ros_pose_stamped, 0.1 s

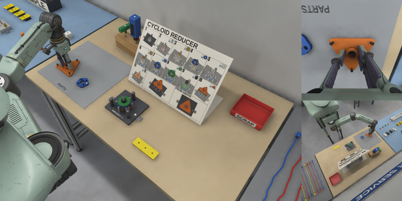R 611 492 28, 0 0 -100, 1 100 0, 34. Base. Camera 198 -431 831, 48 42 -77, 64 -76 -2
pose: {position: {x: 0.6110, y: 0.4922, z: 0.0284}, orientation: {x: -0.006, y: -1.000, z: 0.000, w: 0.000}}
gripper: {position: 0.0343}
base: {forward: 0.0000, left: 0.0000, turn_left: 0.000}

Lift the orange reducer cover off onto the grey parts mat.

pose: {position: {x: 0.6107, y: 0.4922, z: 0.0278}, orientation: {x: -0.006, y: -1.000, z: 0.000, w: 0.000}}
gripper: {position: 0.0564}
base: {forward: 0.0000, left: 0.0002, turn_left: 0.000}
